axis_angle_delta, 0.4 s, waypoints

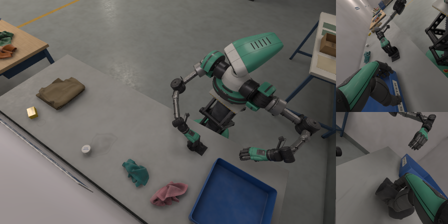R 458 83 36, -7 24 -97, -31 92 25, 11, tips 15 29 126, 21 56 126, 3 54 127, -13 48 122, -28 49 110. L 349 391 182, 1 0 -100, -39 92 0, 67, tips 15 -5 124, 21 -88 125, 4 -88 125, -13 -88 121, -27 -89 109. Base. Camera 991 308 1161, -41 -40 -82, -75 66 5

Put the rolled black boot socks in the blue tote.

right position: 0.0 -0.1 1.6; rotation: -0.95 -0.31 0.00 14.1; gripper: 0.0; thumb: 0.1 1.5 -0.4; index: 0.0 -0.8 -0.3; middle: 0.1 -0.6 -0.3; ring: 0.0 -0.2 -0.1; little: 0.0 0.0 0.0
left position: 0.0 0.0 0.0; thumb: 0.0 0.0 0.0; index: 0.0 0.0 0.0; middle: 0.0 0.0 0.0; ring: 0.0 0.0 0.0; little: 0.0 -0.2 0.0
